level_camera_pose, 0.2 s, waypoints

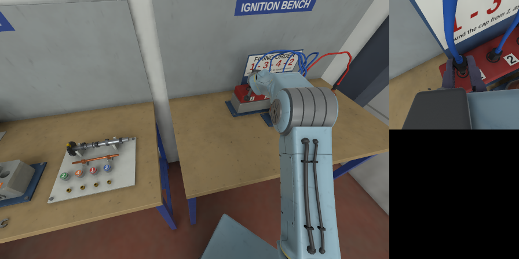R 288 429 715, 10 43 90, 99 0 -11, 22. Base. Camera 630, 0 76 65, 100 0 0
R572607429510543590599500489022 B500500500

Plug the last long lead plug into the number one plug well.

R572610429510544589599500489000
